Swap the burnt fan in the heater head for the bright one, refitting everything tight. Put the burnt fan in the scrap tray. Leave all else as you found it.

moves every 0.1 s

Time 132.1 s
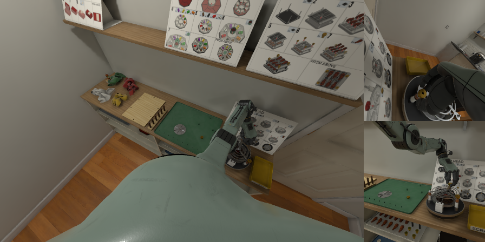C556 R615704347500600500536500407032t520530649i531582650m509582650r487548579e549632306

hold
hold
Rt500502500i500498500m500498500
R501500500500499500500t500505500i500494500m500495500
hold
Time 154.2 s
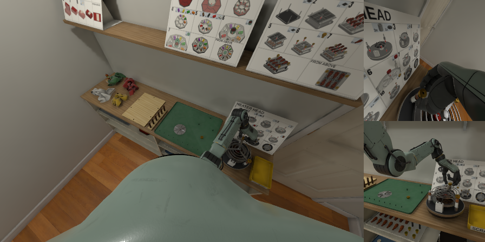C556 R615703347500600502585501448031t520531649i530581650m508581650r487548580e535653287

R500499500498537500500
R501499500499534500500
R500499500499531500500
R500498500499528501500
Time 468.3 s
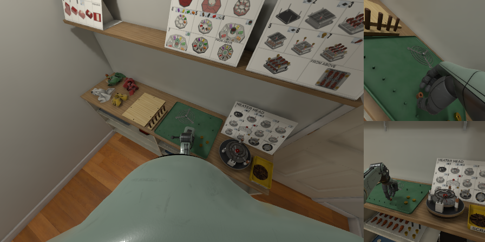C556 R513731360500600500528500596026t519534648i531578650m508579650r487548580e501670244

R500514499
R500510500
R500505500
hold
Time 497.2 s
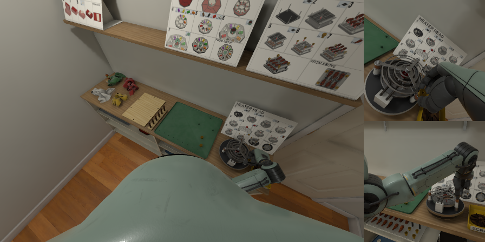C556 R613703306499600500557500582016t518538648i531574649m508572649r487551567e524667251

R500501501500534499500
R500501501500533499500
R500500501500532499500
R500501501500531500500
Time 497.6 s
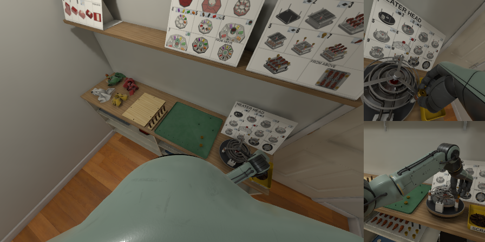C556 R613703306500600501589500545016t518538648i531574649m508572649r487551567e515668250

R500501501499530500500
R500500501499531500500
R500501502500532500500t504513497m500495499
R500501501500533500500
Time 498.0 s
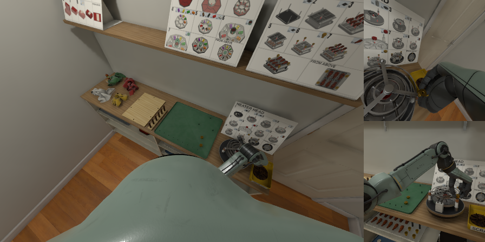C556 R613703306500600501600500499016t518538648i531574649m508572649r487551567e515668252

R500500501499534500500
R501501502499535500500
R501501502499537500500
R500501502499536500500
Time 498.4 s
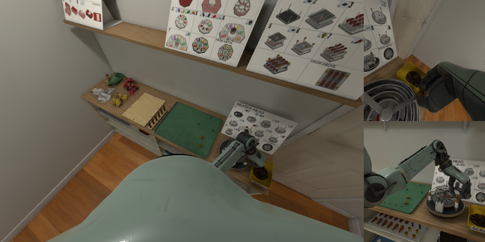C556 R613703306501600501585500448016t519537649i531574649m508571650r487551567e521666260

R501501502499531501500
R501501501499524501500
R501501501499514501500
R501501501500505501500
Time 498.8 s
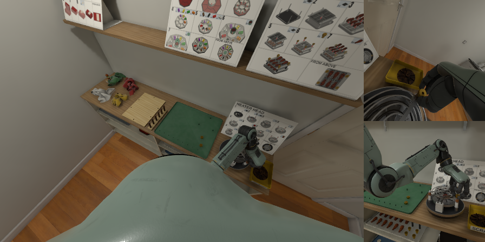C556 R613703306500600500566500425016t518537649i531574649m508572650r487551567e528663268

R501501501500501500500
hold
R501501501t503511497i499496499m500497498
Rt501504499i500498499m500499499
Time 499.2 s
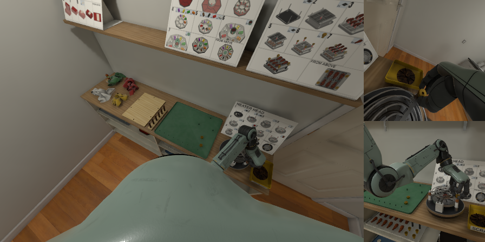C556 R613703306501600500566500425017t518537648i531574649m508572649r487551567e528663268

R501501501500499501500t500499500i500501500m500500501
R501501501500491501500m500501500
R501501501500482500500t500499500i500501500
R500500500500473500500i500501500m500501499
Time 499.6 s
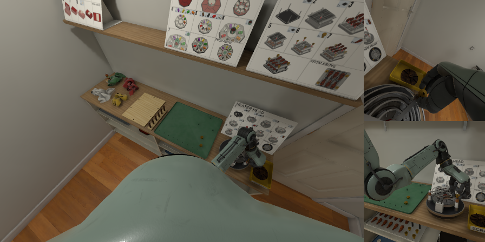C556 R613703306500600500579500439020t518535649i531575649m508574650r487551567e525664266

R499500500500467500500t500498500i500503500m500502500
R499500499500465499500t501495500i500505500m500507500r500499503
R499500500501464499500m500509500r500499506
R500500500501465500500t501498500m500506500r500499506
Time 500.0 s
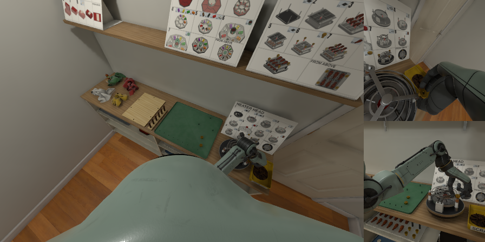C556 R613703306500600500599500488031t519531649i531580649m508581650r487550571e517668256

R500500499501466500500i500501501m500501500r500499507
R500500499501467500500r500499506
R500500500501469500500r500499505
R500500500500469500500
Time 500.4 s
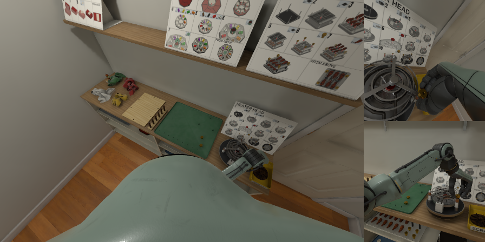C556 R613703306500600500593500536031t519531649i531581650m508581650r487549579e514669251

R500500500500468500500
R500500500501468500500r500500501
R500500499501468500500
R500500499501468500500
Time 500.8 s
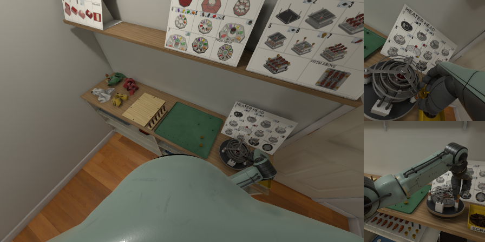C556 R613703306501600500565500576031t519531649i531581650m508581650r487549580e518668250

R500500499500466501500
R500500500500465501500
R501500500500464501500
R500500500500464501500
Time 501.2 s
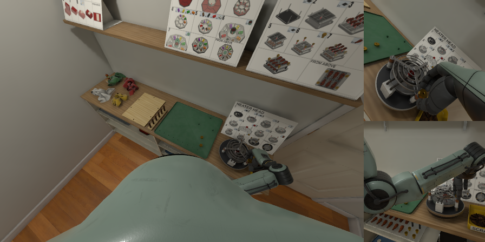C556 R613703306501600500517500599031t519531649i531580650m508581650r487549580e530665251

R500499500500464501500
R500499499499464501500
R500499499499469501500
R500500500500476502500
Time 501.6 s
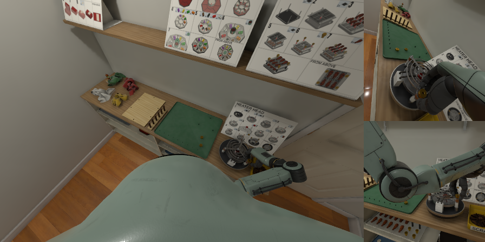C556 R613703306501600501468500595031t519531649i531580650m508581650r487549580e544659255

R499500500500486502500
R499499500499495501500
hold
hold
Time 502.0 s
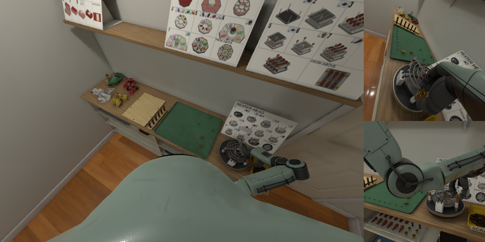C556 R613703306500600500460500592031t519531649i531580650m508581650r487549580e548657256

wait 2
Rt500503500i500496500m500497500
Rt500505500i500494500m500496500
R500500500t500505500i500494500m500496500
R500500500500501500500t500504500i500494500m500496500
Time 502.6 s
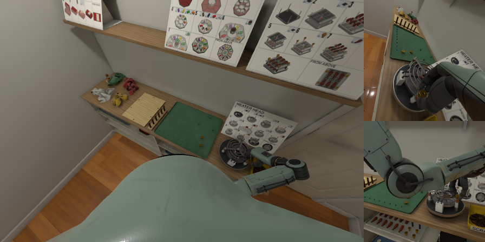C556 R613703306500600500460500592022t519535649i531575650m508577650r487549580e548657256

Rt500501500i500494500m500496500
Rt500499500i500494500m500495500
Rt500503499i499497499m500499500
R500500499500502500500t501509498i499496498m500498499r500500498
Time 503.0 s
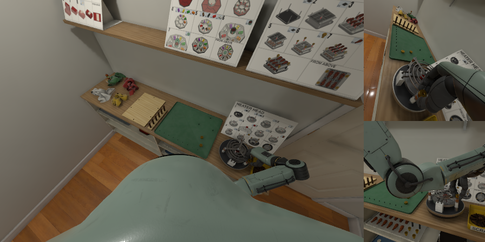C556 R613703306500600500461500592019t519535649i531571651m508574650r487549580e548657256

R500500499500510500500t501515496i499495497m500496497r500500496
R500500500500519499500t502515496i499493497m500495497
R500500500500527499500m499494498r500500496
R500499500500533500500i498492498r500500497
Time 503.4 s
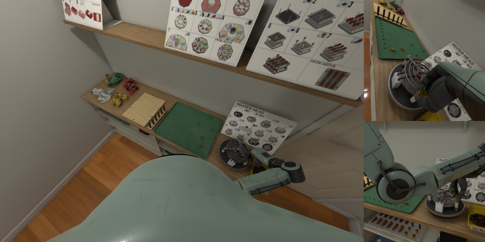C556 R613703306500600500487500599016t519538648i532571650m508574649r487549575e541661254

R500500500500536500500r500500497
R500500500500536499500r500501497
R500500500500536499500
R500500500500536499500r500501497
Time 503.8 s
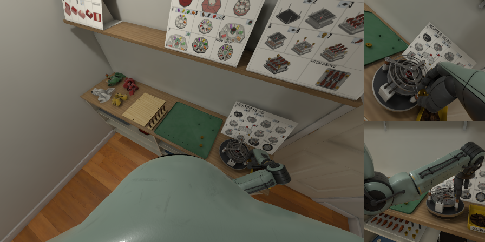C556 R613703306499600500541500591015t519538648i531571650m507573649r487550572e526666251

R500500500500534499500
R500500500500533499500r500501497
R500500500500532500500
R500500500500531500500
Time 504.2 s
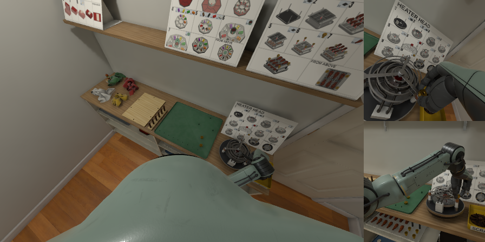C556 R613703306500600500580500560015t519538648i531571650m507573649r487551568e516668250

R500500500500531499500
R500500499500532499500
R500500499500532500500
R501500499499532500500
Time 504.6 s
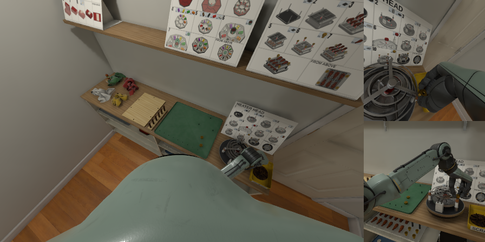C556 R613703306500600501599500516015t519538648i531571650m507573649r487551568e514669251

R501500499499532500500
R500500499500534500500
R500500499500536501500
R500501499499536501500
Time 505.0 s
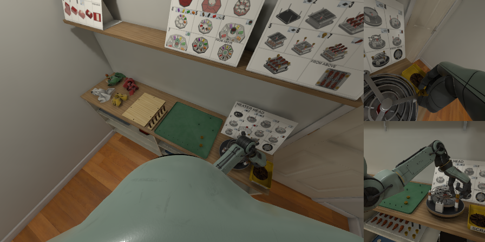C556 R613703306500600501594500465015t519538648i531571650m507573649r487551568e519667258

R500501499499535501500
R500500499499530500500
R500500499500523500500
R500500499500512501500
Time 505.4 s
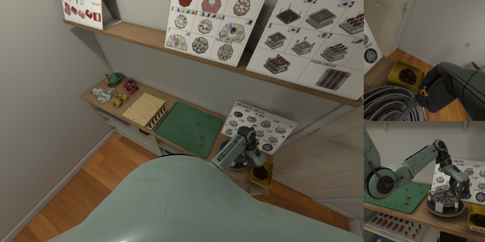C556 R613703306501600500569499427015t519538648i531571650m507573649r487551568e527663267

hold
hold
Rt502510498i498493498m501497499r500501499
R500500499500498500500t501503499i499498499m500499499r500501500
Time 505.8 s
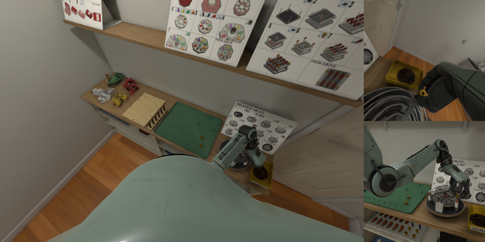C556 R613703306500600500566500425016t519537648i531571650m508573649r487551568e528663268

R500500499500490500500t500499500i500501500m500501500r500499500
R499500499500481500500r500499501
R499500499500472500500i500501500m500501500
R500500500500466500500t499500500i500501500m500501500
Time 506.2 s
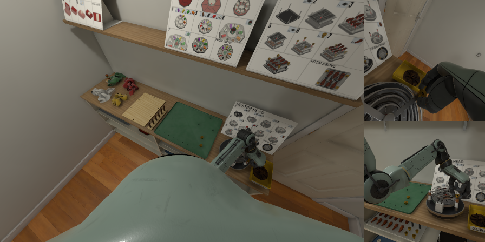C556 R613703306500600499586500449020t520535649i531574651m507574649r487551568e523665263

R500500500501463500500t499498500i500503500m500504500
R500500500501463500500t499495499i500507499m500506500r500499503
R500500500501464500500t500495500i499509499r500499506
R500499500501465499500t500497500i499506499r500499507
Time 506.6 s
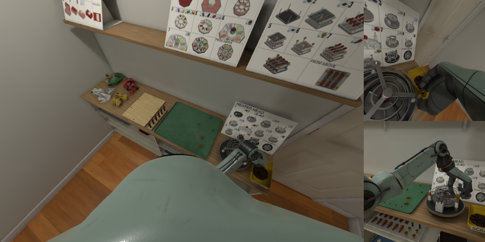C556 R613703306499600499600501501031t519530648i531582650m507580649r487549573e516668254

R500499500501466499500t501500500i499501500m501502500r500499507
R500499501501467499500r500499505
R500499501501468499500
R500499500501468499500r500500502
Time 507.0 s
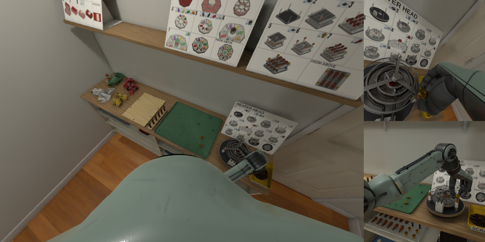C556 R613703306500600499588500548031t520531648i530581650m508581649r487548579e515669250

R501499500501468500500
R501499500501467500500
R501499500501466500500
R500499500501465500500
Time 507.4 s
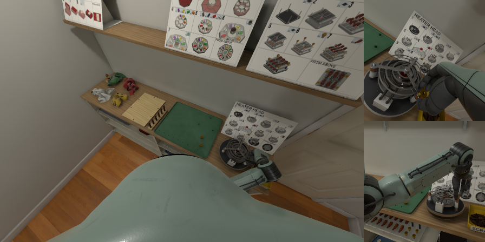C556 R613703306500600500554500584031t520531648i530581650m508581649r487549580e521667250

R500499500500465500500
R501499500500464500500
R501499500501463501500
R501499500501463501500
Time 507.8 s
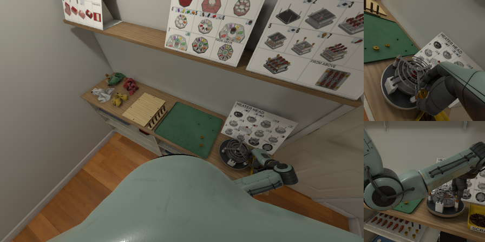C556 R613703306500600500501500600031t520531648i530581650m508581649r487549580e534664252

R501499500500465500500
R501499501500470500500
R500499501500477501500
R499499500500487501500
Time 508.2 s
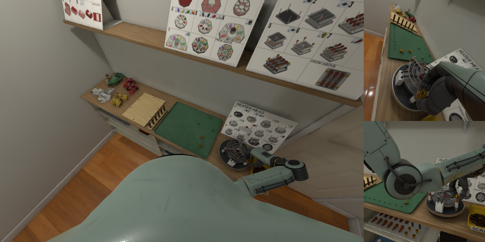C556 R613703306500600500462500592031t520531648i530581650m508581649r487549580e547658256

hold
hold
R500499500500500500500
Ri500499500
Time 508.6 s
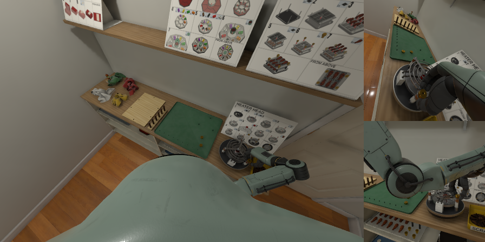C556 R613703306500600500460500592031t520531648i530581650m508581649r487549580e548657256

Rt500504500i500496500m500496500
hold
R500500500500501500500i500496500
Rt500503500i500496500m500496500
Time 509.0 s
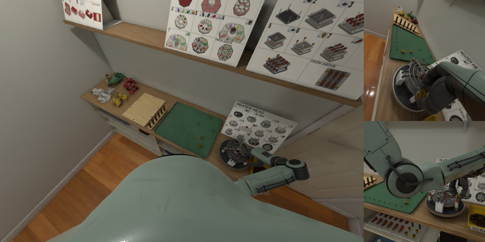C556 R613703306500600500461500592023t520534648i530576650m508577649r487549580e548657256

Rt500503500i500496500
Rt500500501i500495500m500496500
R500500500500501500500t500498500i501500500m500496501
R500501500500502500500i500501500
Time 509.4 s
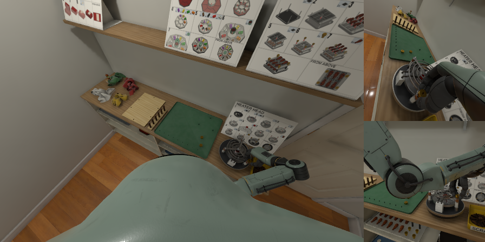C556 R613703306500600500462500592021t520534649i531574650m508573650r487549580e548657256

R500501500500509500500t500505499i500498499m500500499
R500500499500519500500t501511498i499494499m499498498r500500497
R499500499500528500500t501512497i499493498m499497497r500500496
R499500500500533499500m500496498
